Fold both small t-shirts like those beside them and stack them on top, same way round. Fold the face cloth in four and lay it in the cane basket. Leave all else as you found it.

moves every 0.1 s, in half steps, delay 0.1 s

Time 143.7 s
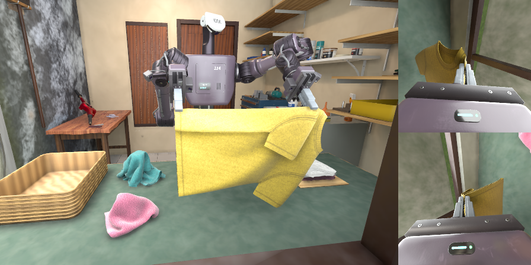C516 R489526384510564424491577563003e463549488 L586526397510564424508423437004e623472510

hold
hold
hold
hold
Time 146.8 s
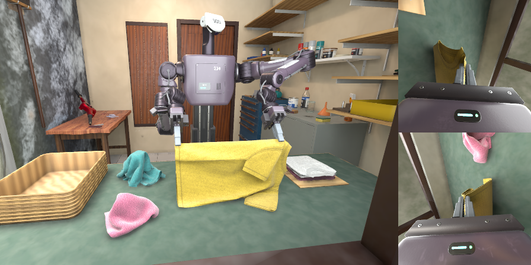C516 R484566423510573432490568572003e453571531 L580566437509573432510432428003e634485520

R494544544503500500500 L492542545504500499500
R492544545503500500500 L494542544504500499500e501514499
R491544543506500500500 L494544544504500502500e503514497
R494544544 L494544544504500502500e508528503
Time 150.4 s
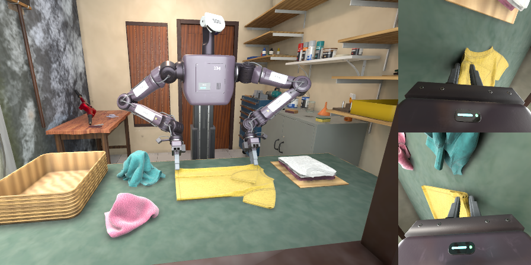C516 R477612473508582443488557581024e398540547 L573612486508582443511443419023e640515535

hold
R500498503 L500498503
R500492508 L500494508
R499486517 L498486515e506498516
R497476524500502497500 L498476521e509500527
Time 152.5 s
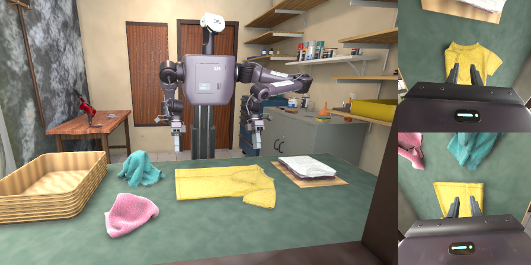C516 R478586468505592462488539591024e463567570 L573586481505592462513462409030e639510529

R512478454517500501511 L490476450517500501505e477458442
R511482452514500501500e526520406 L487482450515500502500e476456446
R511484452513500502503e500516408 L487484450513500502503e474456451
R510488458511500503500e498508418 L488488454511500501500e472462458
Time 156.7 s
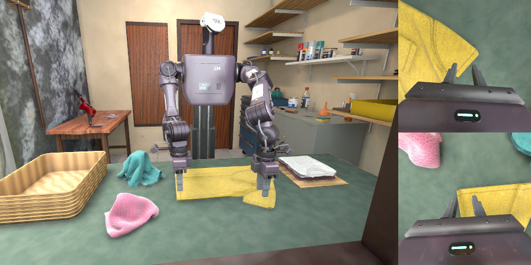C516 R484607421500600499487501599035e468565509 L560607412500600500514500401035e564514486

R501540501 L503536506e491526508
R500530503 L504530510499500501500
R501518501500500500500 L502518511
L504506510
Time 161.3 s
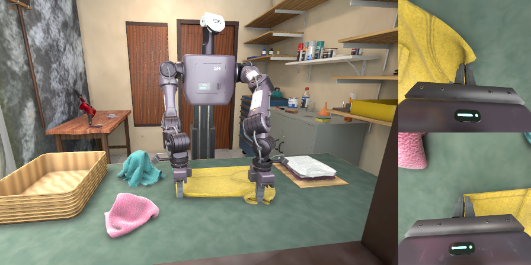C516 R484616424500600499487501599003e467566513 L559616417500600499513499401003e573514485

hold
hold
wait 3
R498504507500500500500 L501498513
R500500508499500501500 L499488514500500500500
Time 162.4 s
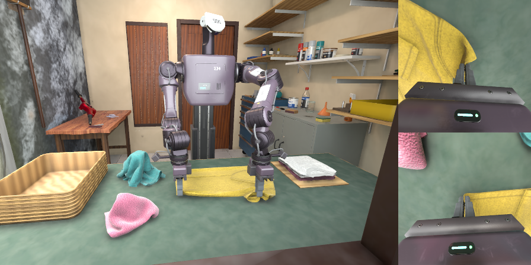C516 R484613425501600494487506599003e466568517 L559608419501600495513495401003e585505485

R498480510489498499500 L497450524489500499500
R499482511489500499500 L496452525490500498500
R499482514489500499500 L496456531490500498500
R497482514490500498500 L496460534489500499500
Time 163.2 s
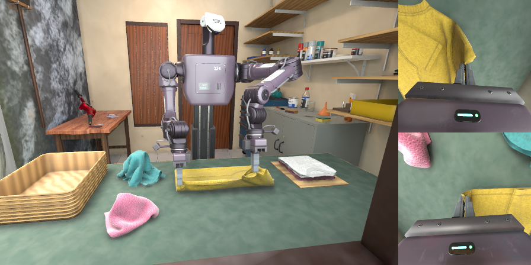C516 R483606431503597477487523596003e463571530 L557591434503598478513478403003e607493492

R498492518490500498500 L492480548489500499500e525484515
R498494518489500499500 L493484549490500498500
R498496521489500499500 L495490551490500498500
R498498521489500497500 L493494549489500497500
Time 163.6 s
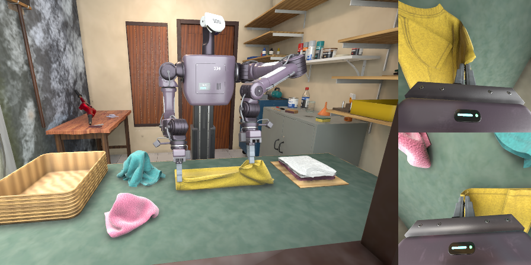C516 R483605435504595470487530594003e459572537 L555588444503595470513470405003e613491496

R496500520489500497500 L493500552490498498500
R496500520489500499500 L493504552489500499500
R498502518489500499500 L493508549489500499500
R498502518490500498500 L493512549490500498500e499504499
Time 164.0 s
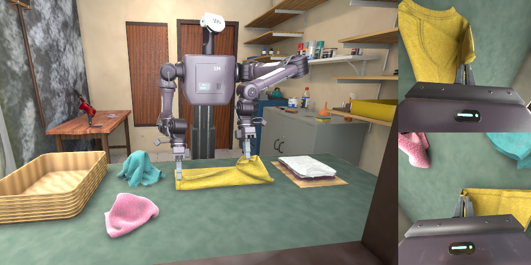C516 R482606440505592461487539591003e453572544 L554589456505592462513461409003e616492498

R496504517489500497500 L493516549489500497500
R496506517487500498500 L494518546487500498500
R496508517489500499500 L492524545489500499500
R498510515489500499500 L494530541490500498500
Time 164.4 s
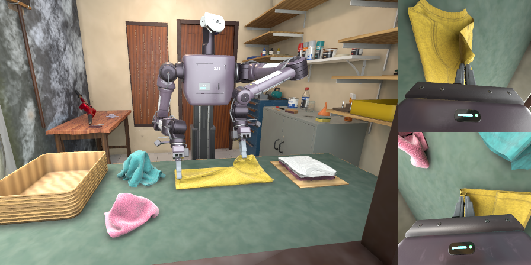C516 R482607443506589454488546588003e443570550 L553593465506589455512454412003e614495497

R499510514487500498500 L495534537489500497500
R499512511487500498500 L496538531487500498500
R500514508487500498500 L497542527486500499500
R500514508487500498500 L498544521487500498500e476536492
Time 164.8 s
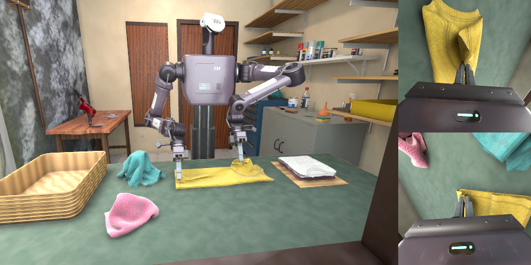C516 R482610445507584446488554583003e431566552 L552602472507584447511446417003e611503495

R500512508487500498500 L498540515487500498500e476528489
R500512506490500498500 L498536513490500498500
R498510504493500498500 L500528508494500500500
R500506503494500500500 L500518506496500501500
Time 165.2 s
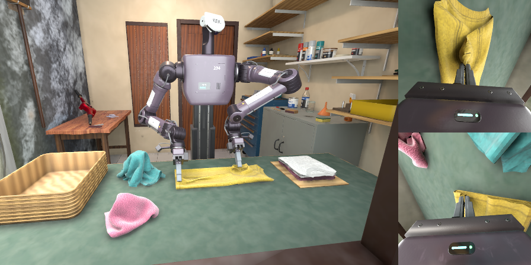C516 R481613446508580440489560579003e424562552 L551610474508580441511440420003e606509493

L501508504497500500500
hold
hold
hold
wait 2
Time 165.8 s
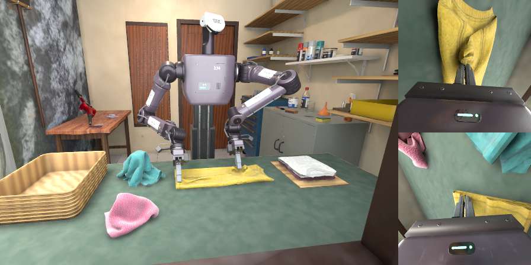C516 R481613446508579439489561578003e423562552 L551611474508580440511440421003e606509493

R500496500 L500492500501500501500
R500494500 L500486500504500502500
R501490499503500500500 L501480499507500502500
R501488499 L502474496508500500500
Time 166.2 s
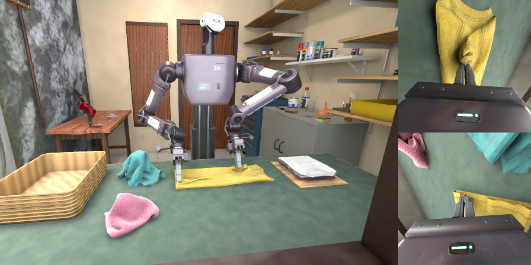C516 R481612445508580440489560579003e424562552 L551608474507582443511442419003e608507494

R500486494503500500500 L502468490511500501500
R500488494 L502468485511500501500
R502490490 L503476476508500500500
R503494489500500500500 L504486469504500502500e508474503
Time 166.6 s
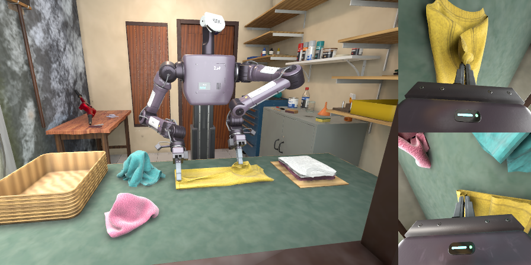C516 R482610443508581441489559580003e426564551 L552602470507586449511449415003e611502495

R502496487 L507494464
R502498487 L506500465
R500504494 L502514479493500498500
R499508501497500500500 L500524497486500499500
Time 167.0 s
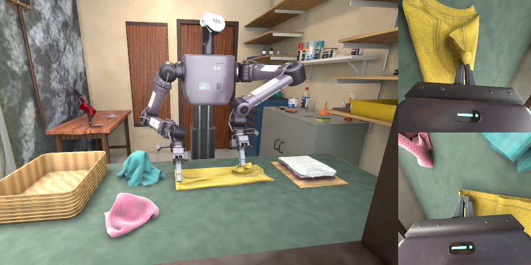C516 R482610441508581442489559580003e428565549 L553603463507585448511448415003e612500495

R500508506494500500500 L498528507485500498500
R500508508 L498524510485500498500
R498506507497500500500 L498520510489500499500
R501504504 L500514508493500498500
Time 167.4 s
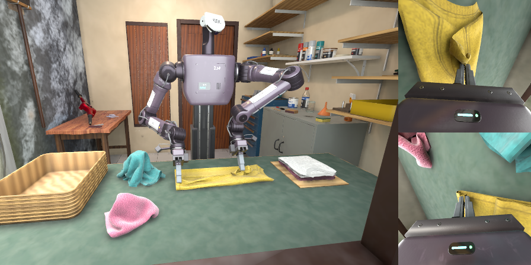C516 R482612442508579439489561578003e426563549 L553609464508580440511439421003e609505494

hold
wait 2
R500498503
hold
L501492501501500501500
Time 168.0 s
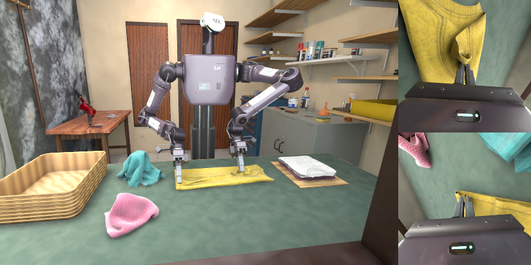C516 R482612442508579439489561578003e425563549 L553610465508579439510438422003e609506494

L501484499504500502500
L502476496506500500500
L502468496508500500500e507480505
L503462492513500502500e513468505
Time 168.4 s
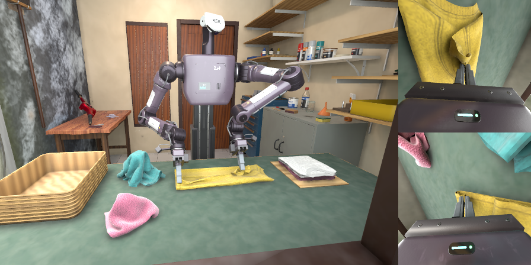C516 R482612442508579439489561578003e425564550 L553606464508581442511441420003e611503495

L503460486513500502500
L502460482515500502500
L504464478515500502500
L504468472515500502500
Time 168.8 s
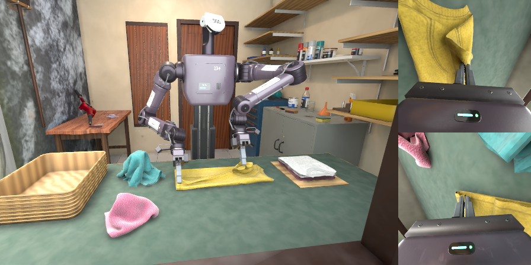C516 R482612442508579439489561578003e425564550 L553597460506587451512451414003e614496497

L504472469517498504500
L504474466517500504500
L507478464515500502500
L506482462514500501500
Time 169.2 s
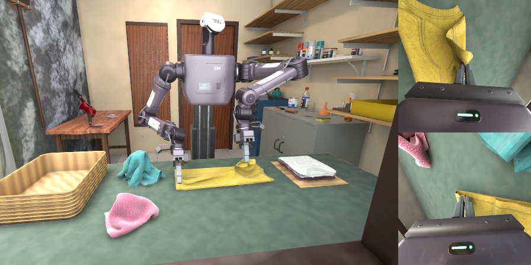C516 R482612442508579439489561578003e425564550 L555592453504593463513463408003e615492497

L505486461513500502500e482486489
L506492459513500502500e481492488
L506496459514500501500
L506502459515500502500
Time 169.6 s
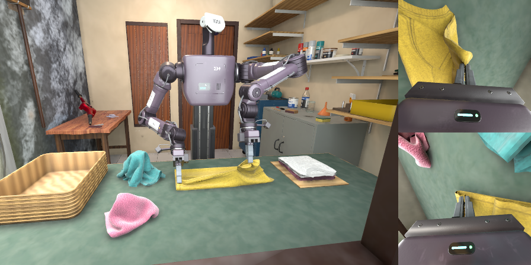C516 R482612442508579439489561578003e425564550 L556589442503597474513474404003e611491495

L506506459513500502500
L506510459513500502500
L506512462513500502500
L504514466510500502500
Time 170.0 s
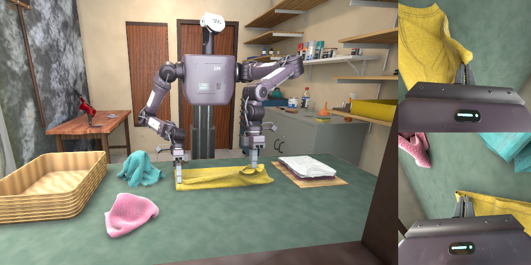C516 R482612442508579439489561578003e425564550 L557591434502599484514484402003e604493491

L504514472506500500500
L504512480506500500500
L503508489
L501500501
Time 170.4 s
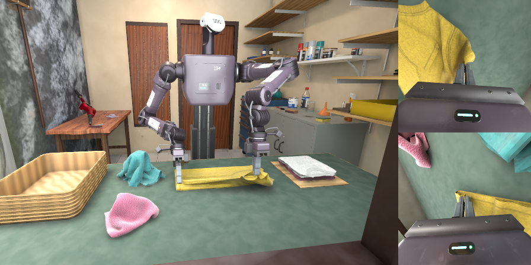C516 R482612442508579439489561578003e425564550 L558595428501599489514489402003e599496489

L501494513494500500500
L499488523492500500500
L497486532490500498500
L497488538487500498500e525486512
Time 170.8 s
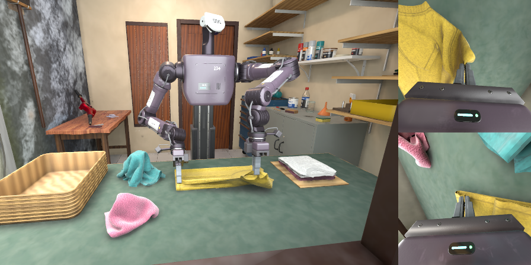C516 R482612442508579439489561578003e425564550 L557593431501599485514485402003e604494491

L495492542487500498500
L495492545486500499500
L495494548485500498500
L495496545485500498500
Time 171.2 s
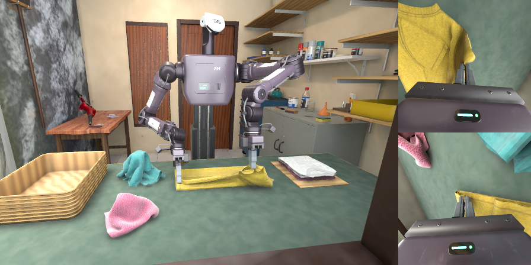C516 R482612442508579439489561578003e425564550 L556591440503597474513474404003e611492495

L494500544485500498500
L494506544485500498500
L494510544483500496500
L495514542483500496500
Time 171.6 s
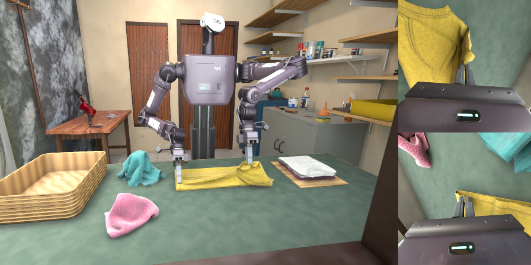C516 R482612442508579439489561578003e425564550 L555593450505592461513461409003e614493497

L495518542485500498500e500512500
L495520539485500498500e496514496
L494522538485500498500e493522495
L495526537485500498500e492526494
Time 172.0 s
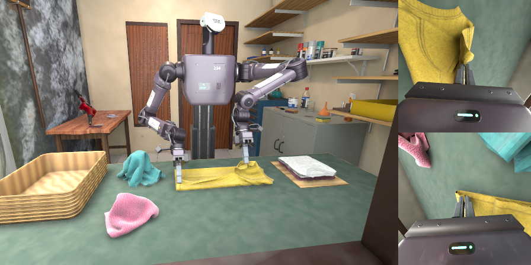C516 R482612442508579439489561578003e425563549 L554596458506587452512451413003e614497496

L496528534486500499500e490526495
L496532528487500498500e488530492
L497536527489500499500e486530497
L498534521492500500500
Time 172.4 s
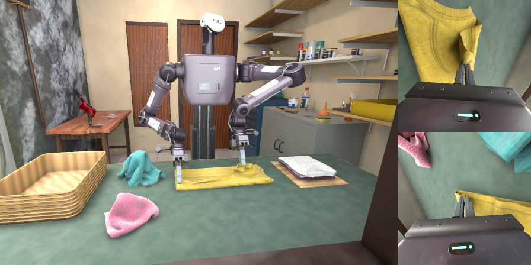C516 R482612442508579439489561578003e425564549 L553605465508581442512442419003e611503495

L498530518493500498500
L498522513494500500500
L498514507
L500506506497500500500
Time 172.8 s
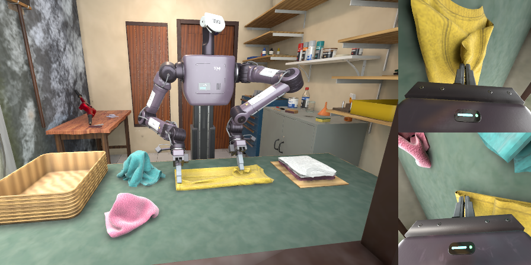C516 R482612442508579439489561578003e425564550 L552610467508579439511439422003e609507494

hold
hold
hold
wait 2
L501500499
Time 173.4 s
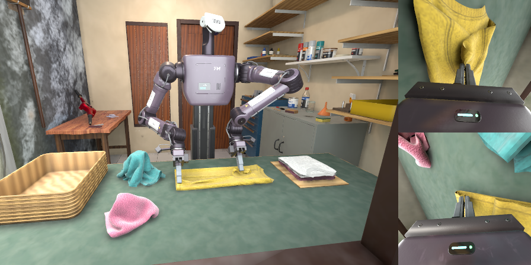C516 R482612442508579439489561578003e425564550 L552610468508579439511438422003e609507494

hold
hold
L500498503
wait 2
R500496503500500500519 L500496503500500500519
R500494503 L500494503
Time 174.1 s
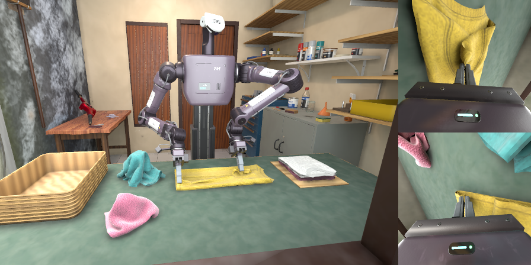C516 R482612442508579439489561578003e425564550 L553610467508579439511438422003e609507494

R501494501
hold
hold
hold
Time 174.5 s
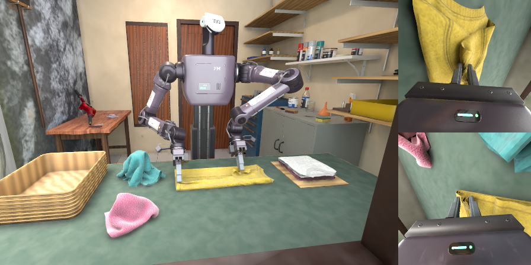C516 R482611442508579440489561578022e425564550 L553610468508579439511438422022e609507494

hold
R500498503 L500498503
R498498510 L498496510
R498498518499500499500 L498494518
R497494527 L499492528501500499500
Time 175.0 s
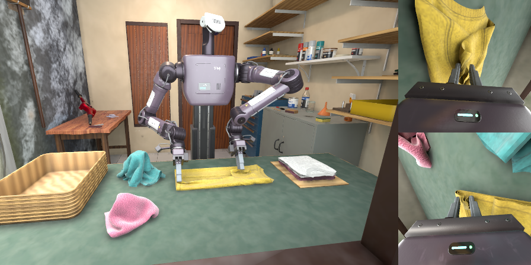C516 R482611444509579439489561578022e424563551 L552609469508579439511438422022e610508495

R496488534 L497486535e504520507
R495476537501500501500 L495476539503500500500e508520509
R494466535504500502500 L498464537506500500500
R497456530510500502500 L501456528508500500500
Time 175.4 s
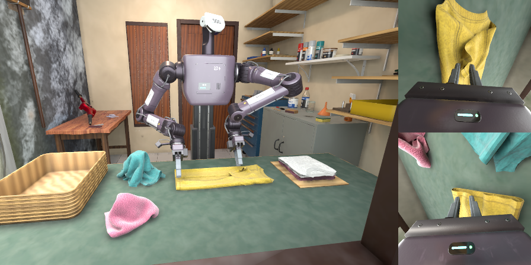C516 R480606451508580440489560579022e420560556 L552604477508581441511441420022e612513497

R500452524513500502503 L506454519511500501503e508478500
R503452519513500502500 L512452510513500502500e509444498
R508454517515500502510 L518452505514500501510e518432502
R513456518517500504500 L525456504517498501500e532440517
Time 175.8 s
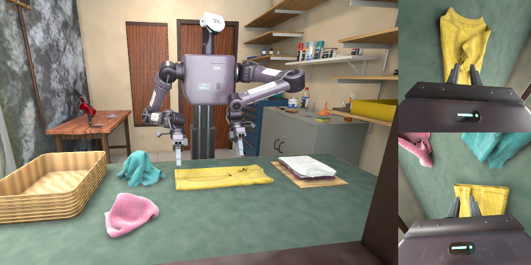C516 R481596455507586449488552585023e435565561 L554594480507586449511449415032e615504498

R519458515515500502515 L529458506518500502505e544442530
R521464511515500502500e576524477 L527462506515500502500e544452536
R521470508514500501500 L524468505513500502503e537468534
R515478505510500502500 L518478505510500502500
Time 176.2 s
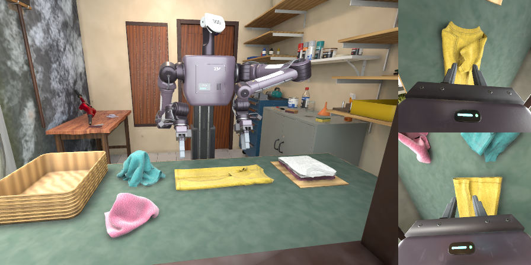C516 R485588458506591459488541590038e451570558 L560585480505591460512460409040e624493505

R510488505507500502500 L513486505507500502500
R504492502
R501496501501500499503 L500496500
L499498501
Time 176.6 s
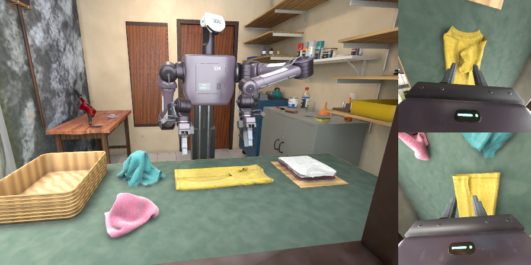C516 R487586458506593462487538592038e454571556 L562584481505593463513463408040e627492508

hold
hold
hold
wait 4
R497502503
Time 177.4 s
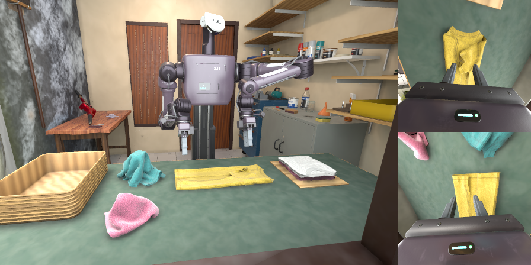C516 R487586458506593463487538592041e454571556 L562584481505593463513462408040e627492508

hold
R499500501
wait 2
B500500499
B499502494
